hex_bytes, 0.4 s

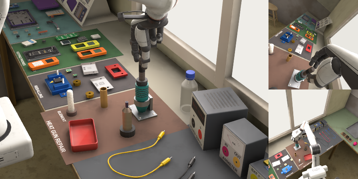R 22 635 1236, 1 100 0, -23 0 97, 31, tips 22 40 177, 34 92 178, 9 92 178, -14 57 94, -30 55 85. Camera 844, 0 52 85, 100 1 0

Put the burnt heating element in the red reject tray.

8027FD892800800800E277F686280180079D8018007AA801800800800800800800
